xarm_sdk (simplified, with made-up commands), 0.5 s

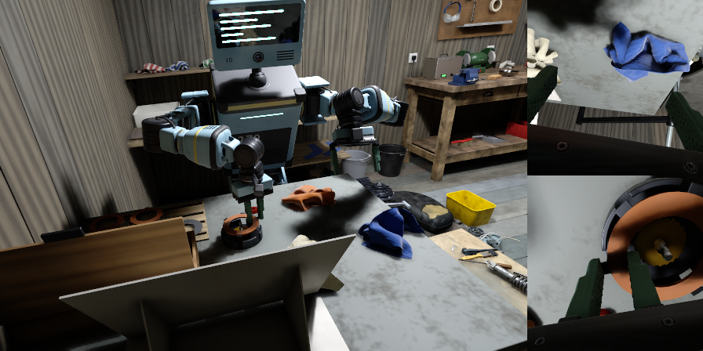R 563 -116 56, 0 0 -100, 28 -96 0, 25. L 588 194 173, 52 -8 -85, 14 99 -1, 110. Base. Camera 1360 -221 558, -90 16 -42, 20 98 -7
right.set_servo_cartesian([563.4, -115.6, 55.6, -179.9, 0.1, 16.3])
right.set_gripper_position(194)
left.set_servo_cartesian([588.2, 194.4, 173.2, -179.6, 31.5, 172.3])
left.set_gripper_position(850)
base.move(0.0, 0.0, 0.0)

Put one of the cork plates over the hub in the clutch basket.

right.set_servo_cartesian([563.8, -116.7, 48.4, -178.5, -0.4, 15.8])
right.set_gripper_position(7)
left.set_servo_cartesian([588.2, 194.6, 173.0, -179.6, 31.5, 172.3])
